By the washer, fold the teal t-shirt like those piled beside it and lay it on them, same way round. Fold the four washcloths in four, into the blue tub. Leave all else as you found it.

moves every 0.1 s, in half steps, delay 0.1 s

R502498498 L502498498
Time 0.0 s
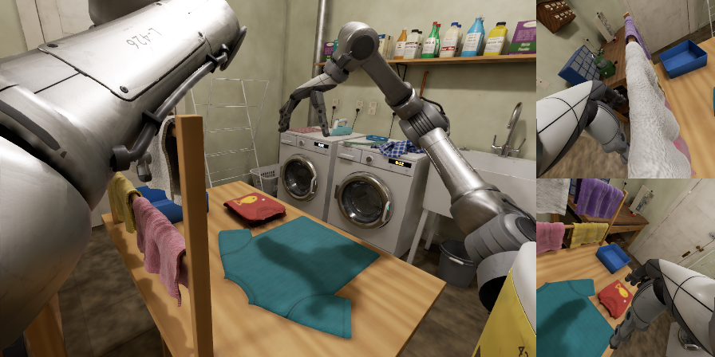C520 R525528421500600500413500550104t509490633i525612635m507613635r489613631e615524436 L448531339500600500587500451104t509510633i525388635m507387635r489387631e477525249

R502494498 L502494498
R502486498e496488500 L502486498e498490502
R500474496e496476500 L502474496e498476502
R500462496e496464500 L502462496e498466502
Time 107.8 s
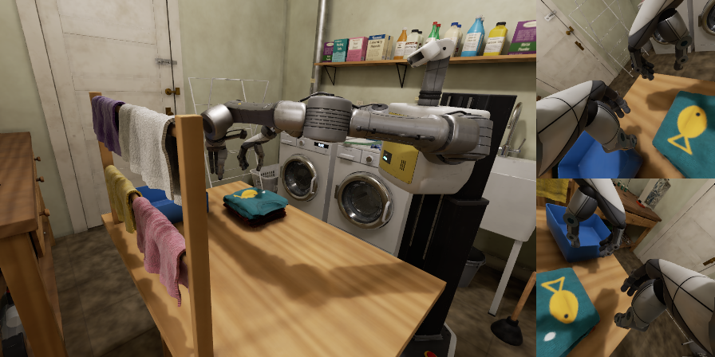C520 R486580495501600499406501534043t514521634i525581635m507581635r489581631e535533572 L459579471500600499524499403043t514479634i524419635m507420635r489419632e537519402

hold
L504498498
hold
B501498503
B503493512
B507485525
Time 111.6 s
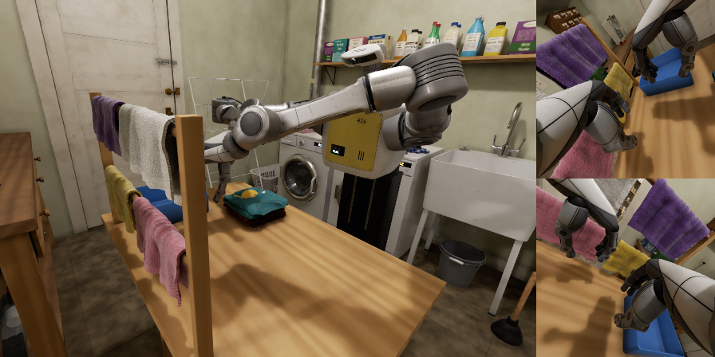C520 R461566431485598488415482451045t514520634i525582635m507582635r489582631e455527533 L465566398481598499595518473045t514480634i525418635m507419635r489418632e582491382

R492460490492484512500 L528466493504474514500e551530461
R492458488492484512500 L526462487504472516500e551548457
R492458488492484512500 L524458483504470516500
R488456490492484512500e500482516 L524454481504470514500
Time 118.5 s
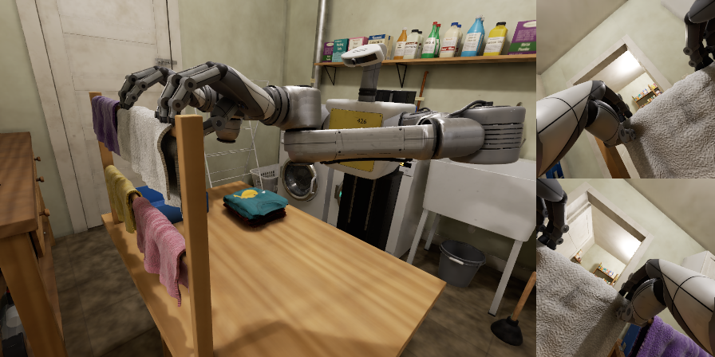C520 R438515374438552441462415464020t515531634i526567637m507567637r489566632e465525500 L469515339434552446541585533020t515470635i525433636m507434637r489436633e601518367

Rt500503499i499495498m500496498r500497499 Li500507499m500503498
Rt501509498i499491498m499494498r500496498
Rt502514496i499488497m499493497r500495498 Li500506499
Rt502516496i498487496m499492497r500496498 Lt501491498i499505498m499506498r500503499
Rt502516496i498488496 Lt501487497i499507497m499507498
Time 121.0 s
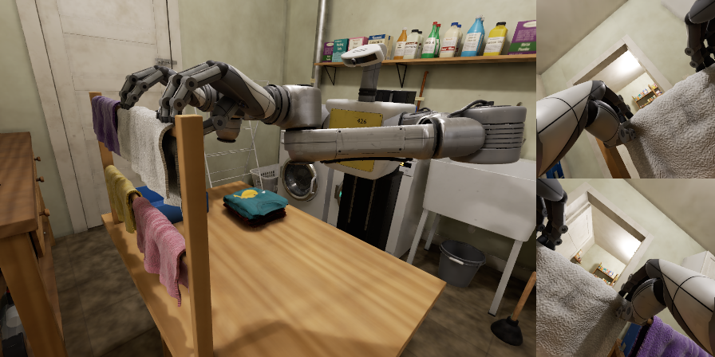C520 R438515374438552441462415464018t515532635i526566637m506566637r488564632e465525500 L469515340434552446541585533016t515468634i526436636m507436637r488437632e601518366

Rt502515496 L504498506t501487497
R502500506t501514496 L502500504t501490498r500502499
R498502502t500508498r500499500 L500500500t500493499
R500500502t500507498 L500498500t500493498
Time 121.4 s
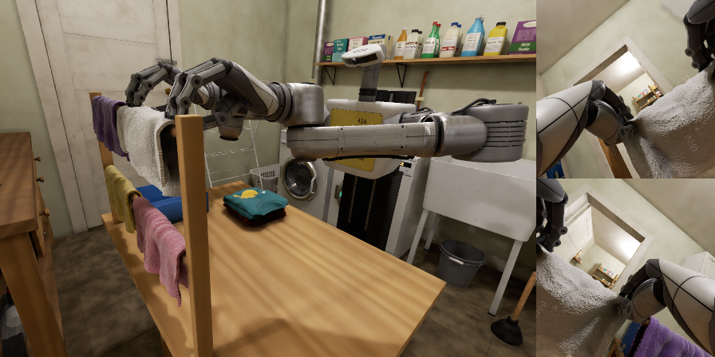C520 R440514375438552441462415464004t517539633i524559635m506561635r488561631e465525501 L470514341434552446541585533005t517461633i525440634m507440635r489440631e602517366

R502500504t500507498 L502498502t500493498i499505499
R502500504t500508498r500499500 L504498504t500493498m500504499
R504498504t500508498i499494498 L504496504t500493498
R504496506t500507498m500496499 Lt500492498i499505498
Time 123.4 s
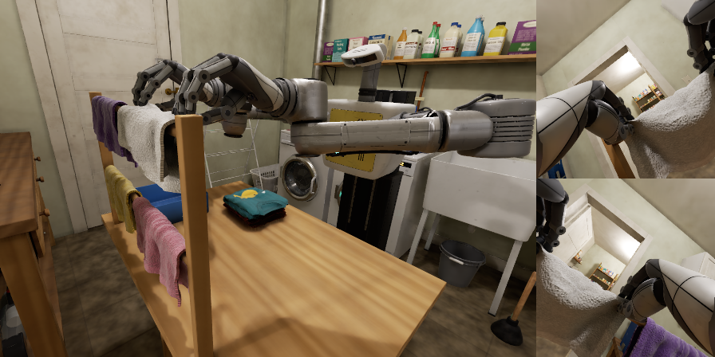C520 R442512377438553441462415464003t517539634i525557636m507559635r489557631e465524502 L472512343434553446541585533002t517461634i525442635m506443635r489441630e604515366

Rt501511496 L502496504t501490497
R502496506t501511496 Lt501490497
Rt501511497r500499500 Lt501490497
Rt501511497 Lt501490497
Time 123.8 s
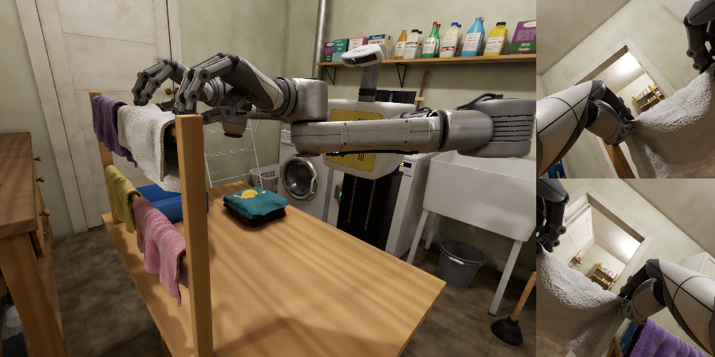C520 R442512377438553441462415464002t517539634i525557635m507559635r489556631e464524502 L472512343434553446541585533002t517461634i525442635m506443635r489441630e604515366

Rt501511497 Lt501490497
Rt501511497r500499500 Lt501490497
Rt501511497 Lt501490497
Rt501511497 Lt501490497
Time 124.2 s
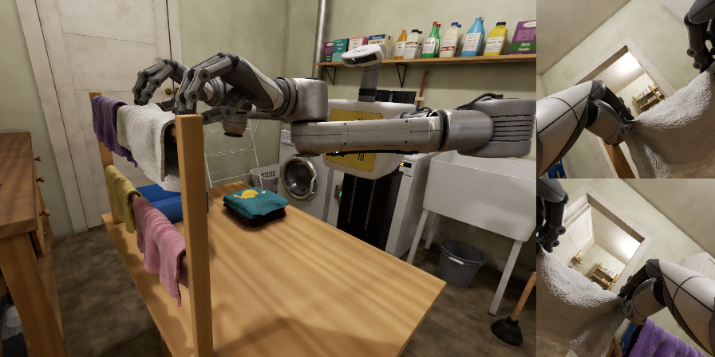C520 R442512377438553441462415464002t517540634i525557635m507559635r489555631e464524502 L472512343434553446541585533002t517461634i525442635m506443635r489441630e604515366

Rt501511497r500499500 Lt501490497
Rt501511497 Lt501490497
Rt501511497 Lt501490497
Rt501511496r500499499 Lt501490497
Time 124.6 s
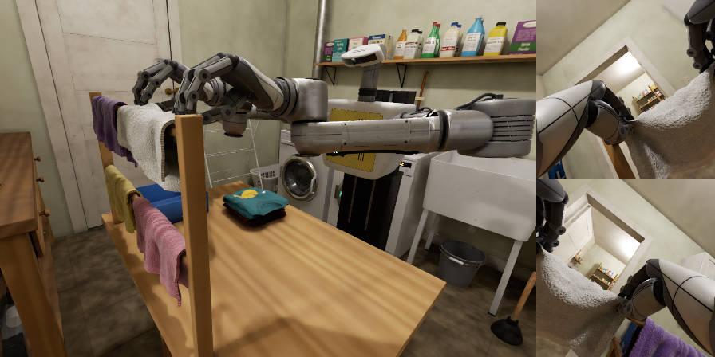C520 R442512377438553441462415464002t517540634i525557635m507559635r489554631e464524502 L472512343434553446541585533002t517461634i525442635m506443635r489441630e604515366

Rt501511496m499495498 Lt501490497
Rt501511496 Lt501490497
Rt501511497 Lt501490497
Rt501511497r500501500 Lt501490497
R504492506t501516495i498490497m500494498 L506492506t501485495i498509496m500506497
R512480514500500498500t502519493i497488496m500493497r500499500 L514480512t502482494i498510496m500507497r500501500
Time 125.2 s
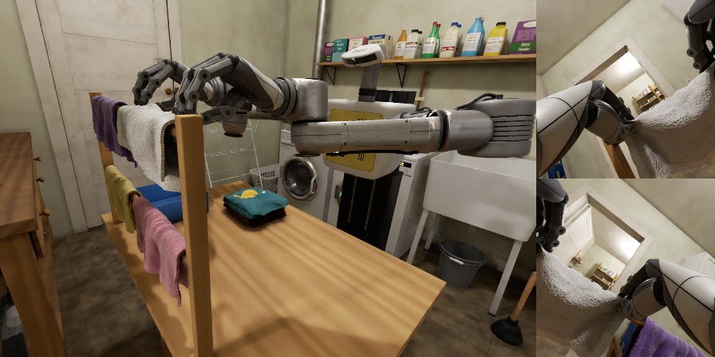C520 R442512377438553441462415464002t517540634i525557635m506559635r489553630e464524502 L472512343434553446541585533002t517461634i525442635m506443635r489441630e604515366

R520470520502500498500t502519493i497487495r500499500e498478508 L522468520502500498500t502482494
R523466527t502520493m500492497e498476508 L525464525t502482494i498510496
R527468529502500498500t502520493e498476510 L527468529502500498500t502482494i498511496r500501500
R527472531t502520492 L531474527502500498500t502482494m500508497
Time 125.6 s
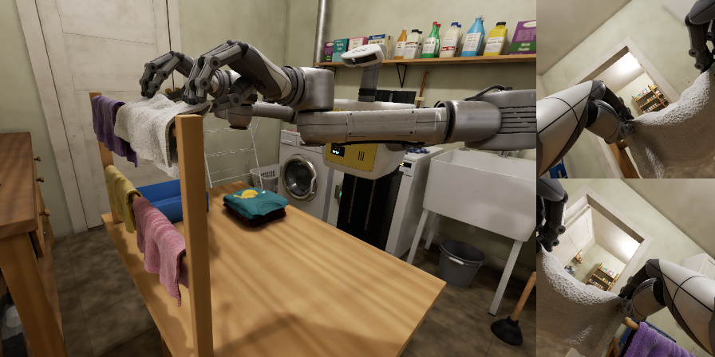C520 R446506381439554442461416463001t517540634i525556636m507558636r489553630e464519505 L477506346435554447542584534001t517460634i525443635m506442636r489442630e608510366

R533480533504500496500t502521492i497487495 L535482531502500496500t502482493
R539490537506500494500t502521492 L541488535504500494500t502481493i498512495r500501500e528478501
R547498543506500494500t502521492 L549496541506500492500t502481493m499509496e536476501
R557504549508500492500t502521492 L559504547506502490500t502481493e542478501
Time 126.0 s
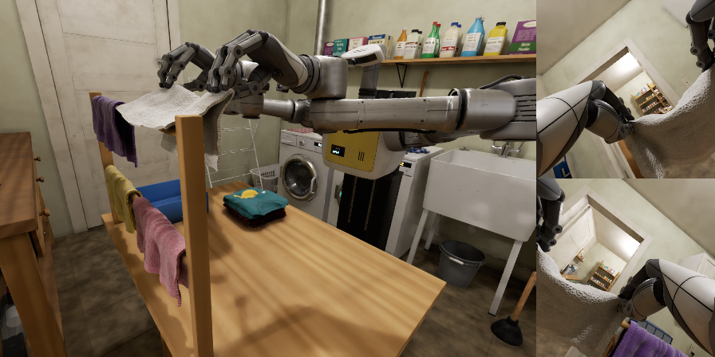C520 R453503387440557443459418461001t517539634i524556636m507558636r489553630e463516508 L484503352436556448544583536001t517460634i525443635m507443636r489443630e613507366

R559510549510498490500t502522492 L561510547508502490500t502480493r500501500e542484501
R553516543510498490500t502522492 L555516539510502490500t502480493e540488501
R539522531510500490500t502522492 L541522527510502488500t502480493e530490503
R522526512510500490500t502522492 L522526510508500488500t502480493r500501500
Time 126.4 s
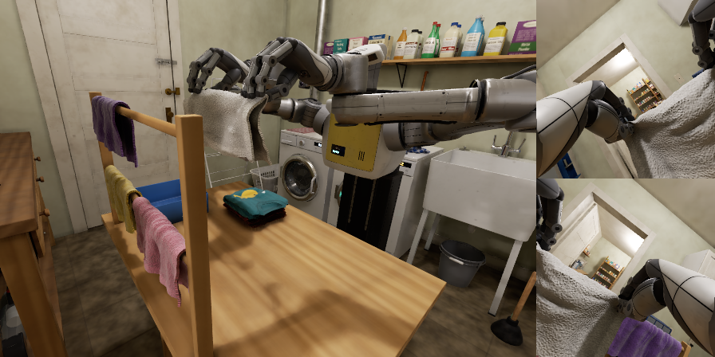C520 R465506397445563446455423456001t517539635i524556636m507558636r489553630e461514511 L496506361439563452549578540001t517460634i526444635m507443636r489444631e624503366

R508530500510500490500t502522492 L510530500508500488500t502480493
R504536496510500490500t502522492 L504536494508500490500t502480493
R504542496508498492500t502522492 L506542494506502490500t502480493r500501500
R506548496508498492500t502522492e500518494 L506548494506502490500t502480493
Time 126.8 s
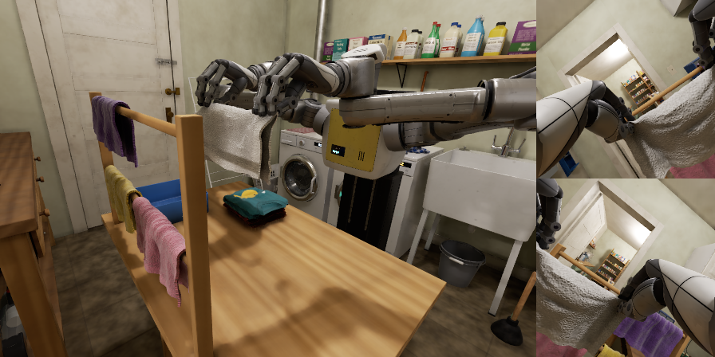C520 R468514397450572451449430450001t517539635i524556636m507557636r489553630e462517510 L500514361445571457556570544001t517460634i526444635m507443636r489445631e627503366

R506554496508500492500t502522492m499493497e500522492 L506552494508500490500t502480492
R506558496508500492500t502522492e500524492 L504560496508500490500t502480492r500501500
R504566494508500492500t502522492e498532494 L504566494506500490500t502480492
R502568494508498492500t502522492e500534494 L504566494506502492500t502480493i497512496
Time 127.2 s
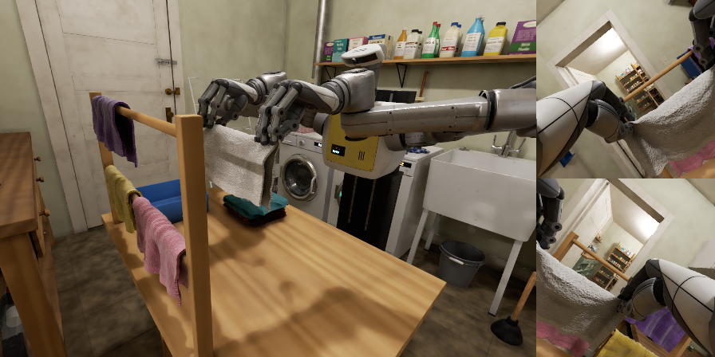C520 R469525396454576455446436446001t517539635i524556636m507557636r489553630e462520509 L501525360449577461560564547001t517460634i526444635m507443636r489445631e627506365

R504568494508498492500t502522492e502536492 L504568494506502492500t502480493r500501500e500526494
R504570494506500492500t502522492m499493497e502538492 L504568494506500492500t502480492e496524494
R504568494506500492500t502522492e502538492 L504568494506500492500t502479492m499509496e494526494
R502570496506500494500t502523492e504538492 L504568494506500492500t502478492r500501500e490530496
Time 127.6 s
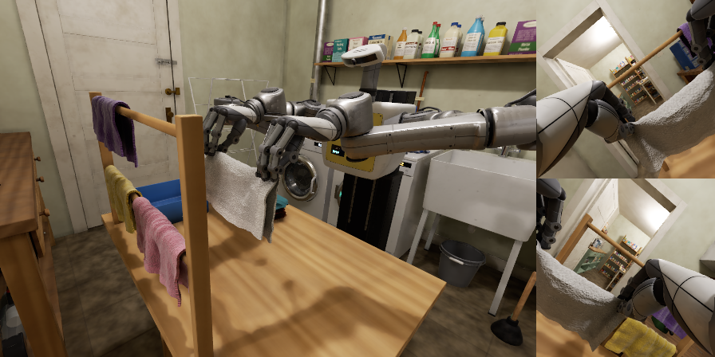C520 R470540394459581459443442442001t517539635i524555636m507557636r489553630e462527507 L502540358454581465564558549001t517461634i526445636m507444636r489447631e628511364

R504566496506500494500t502523492e504536492 L502566496504500494500t502478492e494530494
R504562496504500494500t502523492e504534492 L502562496504500494500t502478492i497511495e494530494
R502556494504500496500t502523492i498487495 L502556496504500496500t502478492m500509496r500501500e492530496
R502552496504500496500t503523492 L502552498504500496500t502478492e490524498
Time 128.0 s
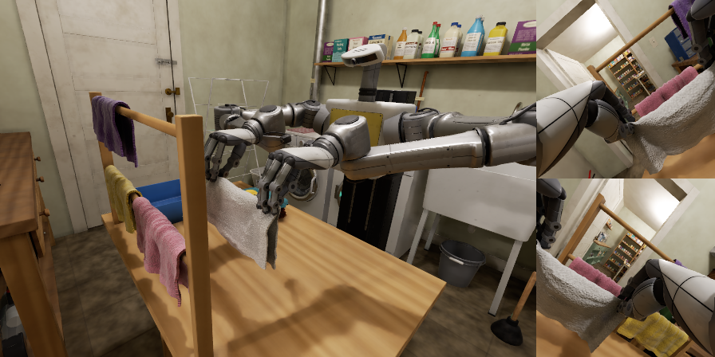C520 R471555393463585462440447440001t517539635i524556636m506557636r489553630e462535506 L503555356458585468567553552001t517461635i526445636m506444636r489447631e627517363

R502538498t503523492 L502540498502500496500t502478492
R502518502502498498500t503523492m500492497 L500518500t502478492r500501500
Rt503523491 Lt502478492
R500496504500500500500t503524491 Lt502478492
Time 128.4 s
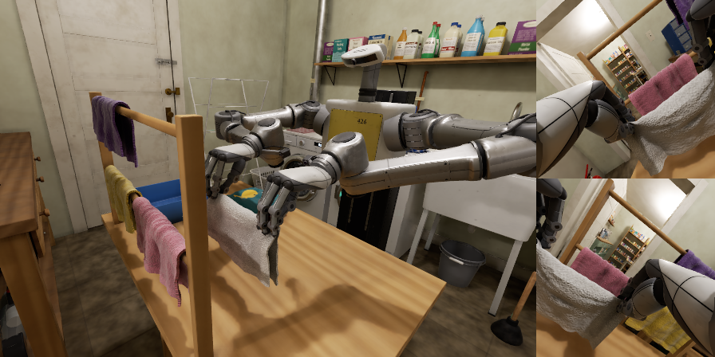C520 R471564392465587464439450438001t516539635i524555636m507557636r489553630e463539505 L503564355460586469568551553000t517461635i526445635m507444636r489448631e626521362

Rt503524491i498486495 Lt502478492r500501499
Rt503524491 Lt502478492
Rt503524491m499492496 Lt502478492
Rt503525491m499491496 Lt502478492
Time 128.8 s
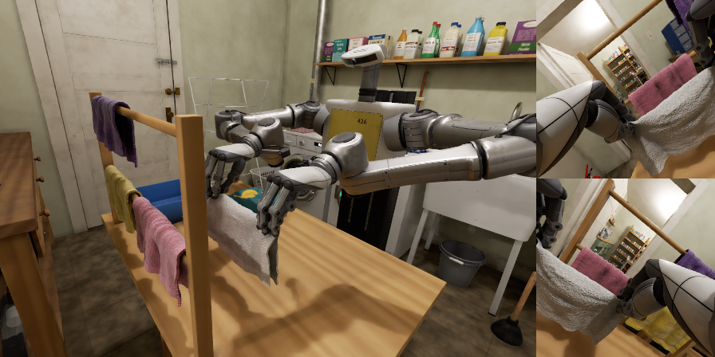C520 R471564392465587465439450438001t516538635i526554636m507557636r489553630e463539505 L503564355460586469568551553000t517461635i526445635m507444637r489450630e626521362

Rt503525491 Lt502478492
Rt503525491 Lt502478492
Rt503525491 Lt502478492
Rt503525491 Lt502478492
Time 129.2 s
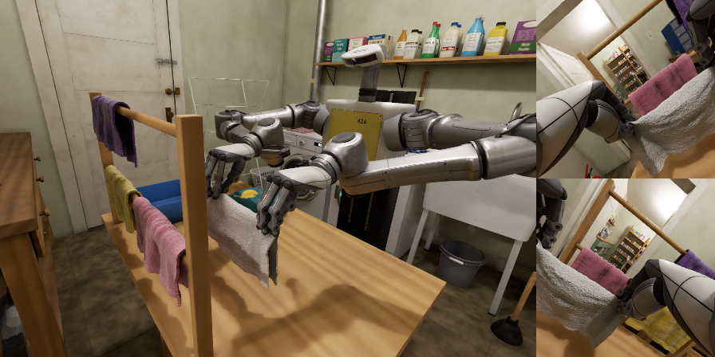C520 R471564392465587465439450438001t516538635i527554636m507557636r489553630e463539505 L503564355460586469568551553000t517461635i526445635m507444637r489450630e626521362

Rt503525491 Lt502478492
Rt503525491 Lt502478492
Rt503525491 Lt502478492
Rt503525491 Lt502478492
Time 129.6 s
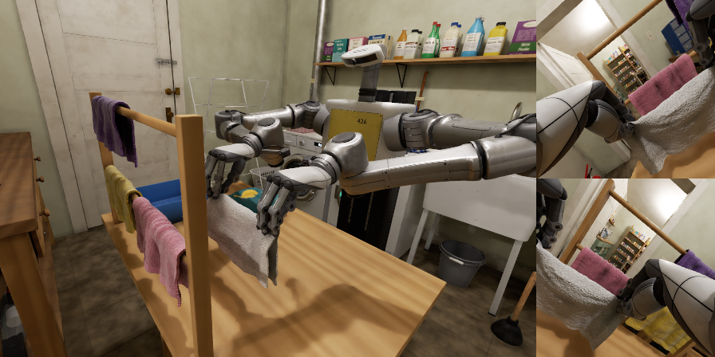C520 R471564392465587465439450438001t516538635i527554636m507556636r489553630e463539505 L503564355460586469568551553000t517461635i526445635m507444637r489450630e626521362

Rt503525491 Lt502478492
Rt503525491 Lt502478492
Rt503525491 Lt502478492
Rt503525491 Lt502478492
Rt503525491 Lt502478492
R500510498t503525491 L500508500t502478492
R498524494498500500500t503525491 L498522496t502478492
R498534492498500502500t503525491 L498534492t502478492
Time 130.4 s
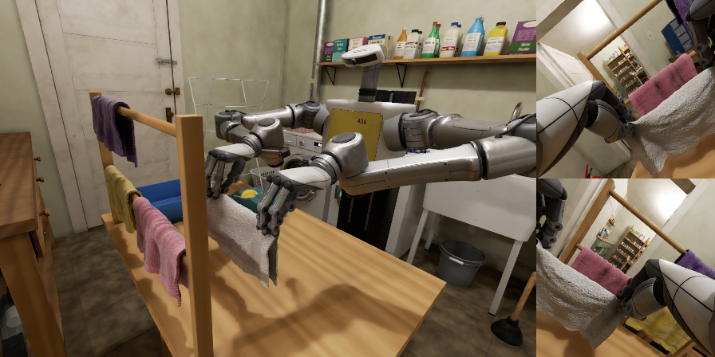C520 R471565391465587464439450438001t516538635i527554636m507556636r489553630e464541505 L503565355460586469568551553000t517461635i526445635m507444637r489450630e626522362

R498538494498500502500t503525491 L498538490498500502500t502478492
R500540494t503525491e506524496 L502540492t502478492
R502540496498500502500t503525491e506522496 L502538494498500504500t502478492
R502540498498500502500t503525491 L502538498t502478492
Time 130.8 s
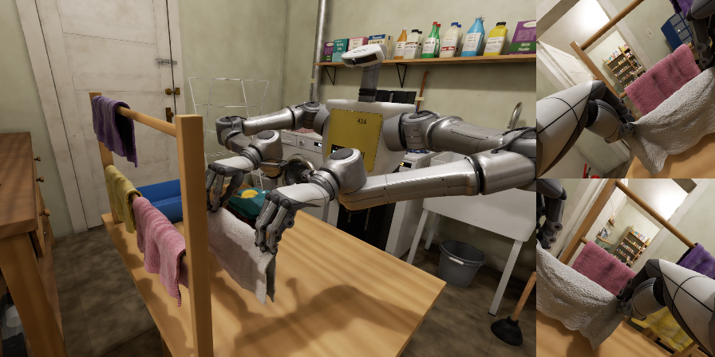C520 R470574389464586463440448439001t516538635i527554636m507557636r489553630e465546504 L502574352459586469568552552000t517461635i526445635m507444637r489450630e626529362

R502540500496500502500t503525491 L504540500498502502500t502478492
R508534508496500502500t503525491 L510536506498500502500t502478492
R518532518496500504500t503525491 L518532516496500504500t502478492e504524500
R531530531t503525491e502526510 L529530531496500504500t502478492
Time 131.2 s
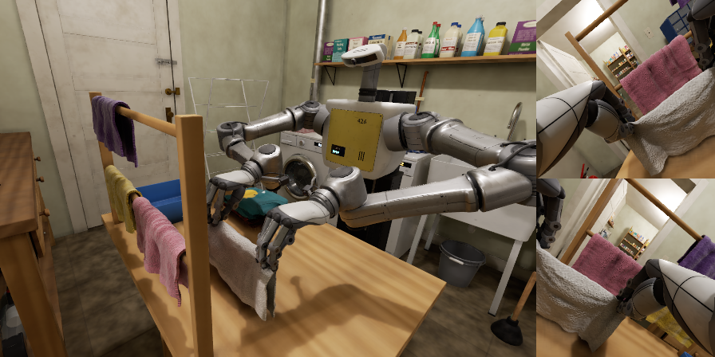C520 R472582389462584462441446440001t516538635i527554636m507557636r489553630e466553504 L504583353457584468567554551000t517461635i526445635m507444637r489450630e627535362

R539530539498500504500t503525491e502526514 L541528539496500504500t502478492
R541528539t503525491e504526512 L543528539t502478492
R541534537498500502500t503525491e506534510 L539534537500500502500t502478492
R537532535t503525491e506530508 L535534535t502478492i496512495
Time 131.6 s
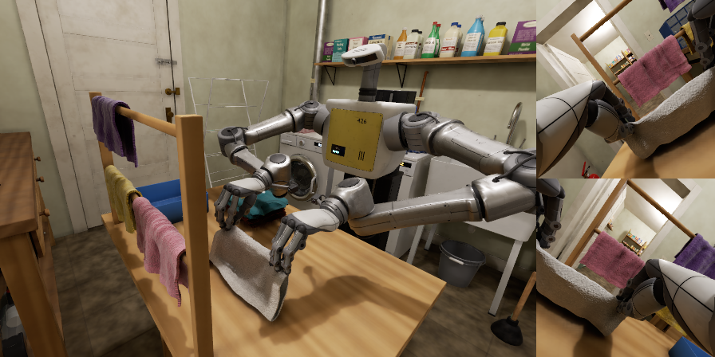C520 R480589397460582460442443441001t516538635i527554636m507557636r489553630e467559507 L512589360455582465565557550000t517461634i526445635m507444637r489450630e633539362

R535534535498500500500t503525491e506528508 L535532535498500502500t502478492
R533530533t503525491 L535530535t502478492
R533532533t503525491 L533532533t502478492
R531530531t503525491 L531532531t502478492
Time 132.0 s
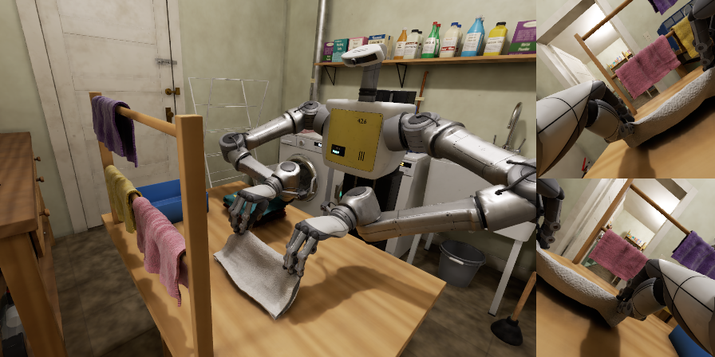C520 R487595402460582459442442442001t516538635i527554636m507557636r489553630e468564509 L519595366454581465564558550001t517461635i525444636m507444637r489450630e636544363

R531530529t503525491 L529530529t502478492
R527528529t503525491e508522504 L527528527t502478492
R527528527t503525491e508518502 L525526527t502478492
R525522525t503525491 L523522525t502478492
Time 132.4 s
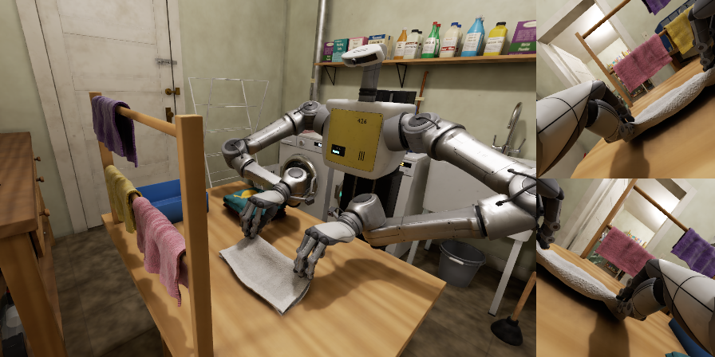C520 R494603409460582459442442442001t516538635i527554636m507557636r489553630e470571510 L526603372454581465565558550001t517461635i525444636m507444637r489450630e640550364

R524520523t503525491 L523520525t502478492
R520516522t503525491 L522516522t502478492
R518512520t503525491 L520512518t502478492
R512506514t503525491 L512506512t502478492
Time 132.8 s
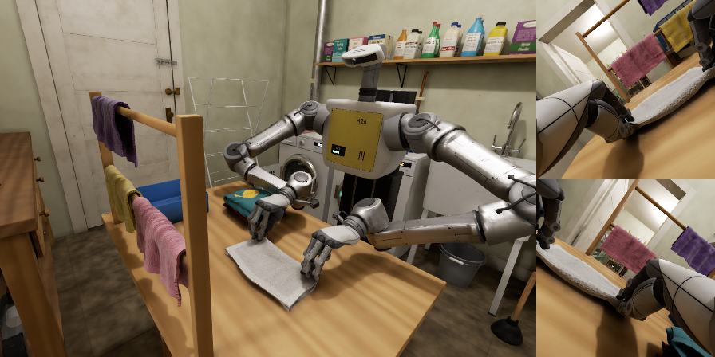C520 R499607413460582459442442442001t516538635i527554636m507557636r489553630e472575511 L531607377454581465565558550000t517461635i525444636m507444637r489450630e643553365

R506502506t503525491 Lt502478492
Rt503525491 Lt502478492
Rt503525491 L500498502t502478492
Rt503525491 Lt502478492
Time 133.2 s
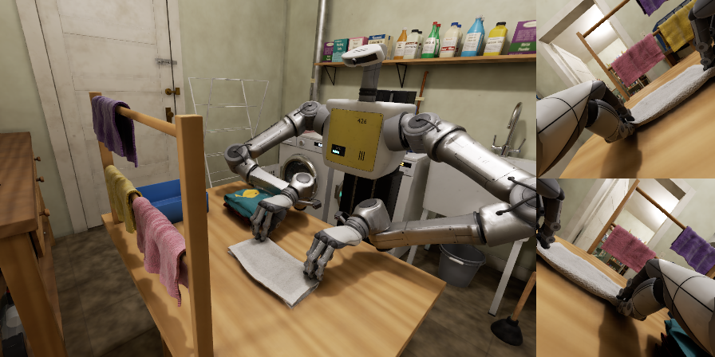C520 R500608414460582459442443442001t516538635i527554636m507557636r489553630e472576512 L532608377454581465565558550000t517461635i525444636m507444637r489450630e643553366

Rt503525491 Lt502478492
Rt503525491 Lt502478492
R498498500t503525491 Lt502478492
Rt503525491 Lt502478492
R500498502t503525491 Lt502478492
Rt503525491 Lt502478492
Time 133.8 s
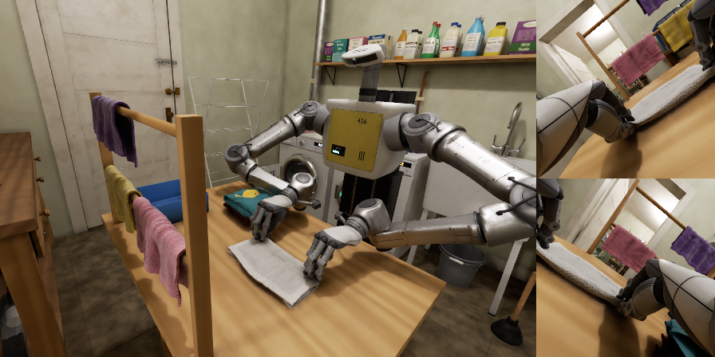C520 R500608414460582459442443442001t516538635i527554636m507557636r489553630e472576511 L532608377454581465565558550000t517461635i525444636m507444637r489450630e643553365

Rt503525491 Lt502478492
R500498502502500500500t503523491i496489495m499492496r500501500 L500498502502500498500t502480493i498511496m499508496r500498501
R502496504504500496500t501512496i498499499m500501498r500508501 L500496504504500494500t501490496i499501498m499499498r500490502
R504494504508500492500t499496498i499512500m500512499r500518501e494488498 L502494504506500490500t499505499i501485502m499489499r500485501
R504494506510500490500t498488499i500518500m500514499r500520501 L504494506508500490500t498512500i500483501m500486500r500482501
